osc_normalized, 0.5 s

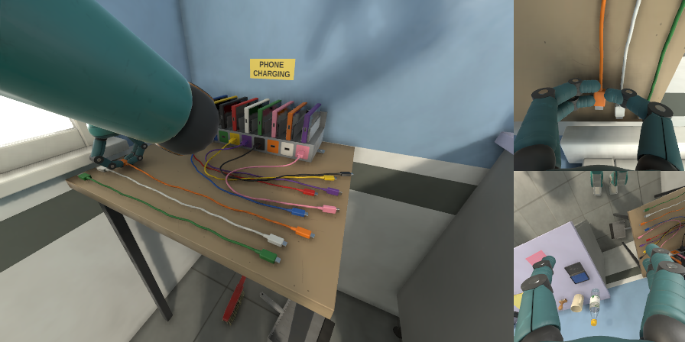R 361 -92 446, 0 0 -100, 0 100 0, 126, tips 0 -75 146, 12 74 147, -12 74 147. L 226 617 10, -2 6 -100, -96 -28 0, 7, tips 0 15 129, 12 -7 130, -12 -13 130. Base. Head 46 31. Camera 171 65 253, 60 62 -52, 72 -70 0

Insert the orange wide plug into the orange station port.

[0.000, 0.000, 0.000, 0.000, 0.000, 0.000, -1.00, 0.000, 0.000, 0.000, 0.000, 0.000, 0.000, 0.000, 0.000, 0.000, 0.060, -0.174, 0.301, 0.059, 0.088, -0.697, 1.00, 0.000, 0.000, 0.000, 0.000, 0.000, 0.000, 0.000, 0.000, 0.000, 0.000, 0.000, 0.000, 0.000, 0.000]
